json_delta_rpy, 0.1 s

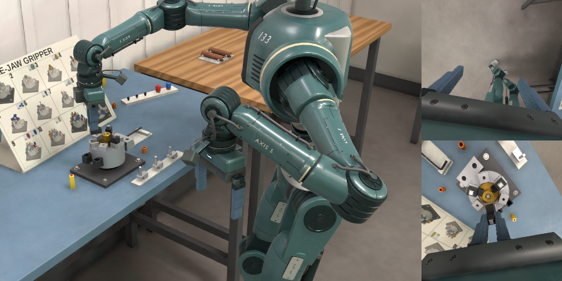R 568 -58 152, 1 0 -100, -41 91 0, 15. L 232 420 238, -1 -1 -100, 58 -82 0, 110. Base. Camera 273 1456 945, -2 -87 -48, -100 1 3

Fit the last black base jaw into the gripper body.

{"right": {"position": {"x": 0.4, "y": 0.0, "z": -2.3}, "grip": 0.08}}
